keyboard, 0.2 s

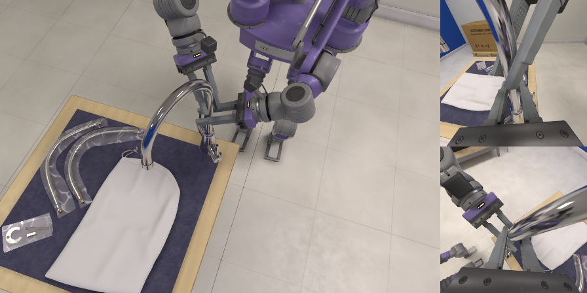R 6 635 449, 31 81 -50, -85 0 -53, 23. L -15 691 459, -91 41 10, 11 0 99, 22. Camera 931, 4 88 48, 100 -4 0

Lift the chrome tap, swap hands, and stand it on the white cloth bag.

R> x23 L> x22
